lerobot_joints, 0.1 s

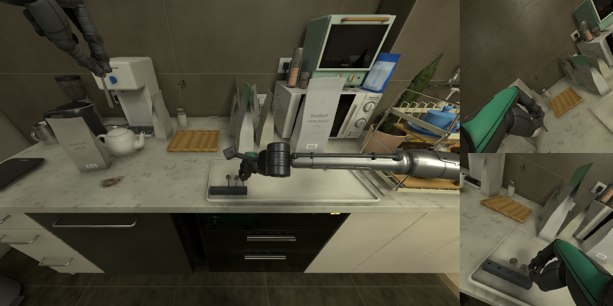R joints 101 43 -105 117 43 -60 96, 521 -46 94, 12 24 -96, 99 -4 11, 0, tips 15 38 124, 24 50 125, 6 51 125, -10 40 59, -21 40 54. L joints 109 66 -51 124 73 -96 50, 439 227 438, 37 0 -93, -93 1 -37, 0, tips 15 -40 124, 24 -50 126, 7 -53 125, -10 -43 56, -22 -42 51. Torso joints 261. Base. Head 0 30. Camera 138 0 470, 81 0 -59, 0 -100 0
{"right_j1.pos": 101.3, "right_j2.pos": 43.5, "right_j3.pos": -104.7, "right_j4.pos": 116.8, "right_j5.pos": 43.4, "right_j6.pos": -60.4, "right_j7.pos": 96.4, "right_grip.pos": 0, "right_thumb_x.pos": 15.1, "right_thumb_y.pos": 38.1, "right_thumb_z.pos": 123.8, "right_index_x.pos": 24.3, "right_index_y.pos": 50.1, "right_index_z.pos": 125.3, "right_middle_x.pos": 5.7, "right_middle_y.pos": 50.7, "right_middle_z.pos": 124.8, "right_ring_x.pos": -9.7, "right_ring_y.pos": 40.1, "right_ring_z.pos": 59.3, "right_little_x.pos": -21.3, "right_little_y.pos": 39.6, "right_little_z.pos": 54.2, "left_j1.pos": 109.2, "left_j2.pos": 65.8, "left_j3.pos": -51.0, "left_j4.pos": 123.7, "left_j5.pos": 73.5, "left_j6.pos": -95.9, "left_j7.pos": 50.5, "left_grip.pos": 0, "left_thumb_x.pos": 15.3, "left_thumb_y.pos": -39.8, "left_thumb_z.pos": 123.8, "left_index_x.pos": 23.9, "left_index_y.pos": -50.3, "left_index_z.pos": 125.6, "left_middle_x.pos": 7.0, "left_middle_y.pos": -52.9, "left_middle_z.pos": 124.9, "left_ring_x.pos": -10.3, "left_ring_y.pos": -43.1, "left_ring_z.pos": 55.7, "left_little_x.pos": -22.1, "left_little_y.pos": -42.1, "left_little_z.pos": 50.5, "t1.pos": 261.1, "forward.pos": 0.0, "left.pos": 0.0, "turn_left.pos": 0.0, "pan.pos": 0.1, "tilt.pos": 29.8}

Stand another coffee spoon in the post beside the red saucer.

{"right_j1.pos": 101.3, "right_j2.pos": 43.5, "right_j3.pos": -104.7, "right_j4.pos": 116.8, "right_j5.pos": 43.4, "right_j6.pos": -60.4, "right_j7.pos": 96.4, "right_grip.pos": 0, "right_thumb_x.pos": 16.2, "right_thumb_y.pos": 49.6, "right_thumb_z.pos": 119.9, "right_index_x.pos": 21.7, "right_index_y.pos": 44.5, "right_index_z.pos": 123.2, "right_middle_x.pos": 5.6, "right_middle_y.pos": 45.3, "right_middle_z.pos": 121.9, "right_ring_x.pos": -9.7, "right_ring_y.pos": 40.9, "right_ring_z.pos": 57.6, "right_little_x.pos": -21.3, "right_little_y.pos": 40.6, "right_little_z.pos": 52.2, "left_j1.pos": 109.2, "left_j2.pos": 65.8, "left_j3.pos": -51.0, "left_j4.pos": 123.7, "left_j5.pos": 73.5, "left_j6.pos": -95.9, "left_j7.pos": 50.5, "left_grip.pos": 0, "left_thumb_x.pos": 17.3, "left_thumb_y.pos": -55.2, "left_thumb_z.pos": 117.9, "left_index_x.pos": 21.4, "left_index_y.pos": -41.1, "left_index_z.pos": 121.8, "left_middle_x.pos": 6.2, "left_middle_y.pos": -46.3, "left_middle_z.pos": 121.6, "left_ring_x.pos": -10.6, "left_ring_y.pos": -42.6, "left_ring_z.pos": 55.6, "left_little_x.pos": -21.4, "left_little_y.pos": -41.2, "left_little_z.pos": 51.0, "t1.pos": 261.1, "forward.pos": 0.0, "left.pos": 0.1, "turn_left.pos": 0.0, "pan.pos": 0.1, "tilt.pos": 29.8}
